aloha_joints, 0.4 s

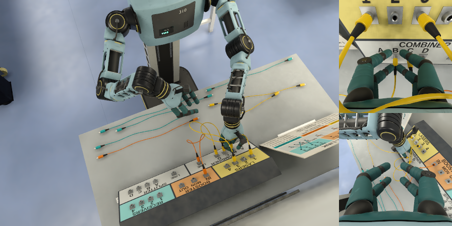R joints 60 31 -24 105 76 -96 82, 522 -99 300, 36 61 -71, 87 -50 0, 19, tips 19 -18 131, 19 18 131, -19 18 131, -19 -18 131. L joints 73 0 -59 47 39 -81 130, 675 37 100, 43 2 -90, 0 -100 -2, 14, tips 19 15 131, 19 -15 131, -19 -10 129, -19 9 128. Torso joints 639. Base. Camera 828 -285 1075, -37 12 -92, 37 93 -3
[1.279, -0.004, -1.035, 0.827, 0.689, -1.411, 2.270, 0.12, 0.019, 0.015, 0.131, 0.019, -0.015, 0.131, -0.019, -0.010, 0.129, -0.019, 0.009, 0.128, 1.040, 0.535, -0.423, 1.835, 1.327, -1.676, 1.436, 0.17, 0.019, -0.018, 0.131, 0.019, 0.018, 0.131, -0.019, 0.018, 0.131, -0.019, -0.018, 0.131, 0.639, 0.000, 0.000, 0.000]

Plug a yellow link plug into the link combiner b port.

[1.259, 0.032, -1.035, 0.916, 0.678, -1.439, 2.303, 0.13, 0.019, 0.016, 0.131, 0.019, -0.015, 0.131, -0.021, -0.003, 0.127, -0.021, 0.003, 0.126, 1.041, 0.536, -0.422, 1.839, 1.329, -1.678, 1.440, 0.17, 0.019, -0.017, 0.131, 0.019, 0.018, 0.131, -0.019, 0.017, 0.130, -0.019, -0.017, 0.130, 0.639, 0.000, 0.000, 0.000]
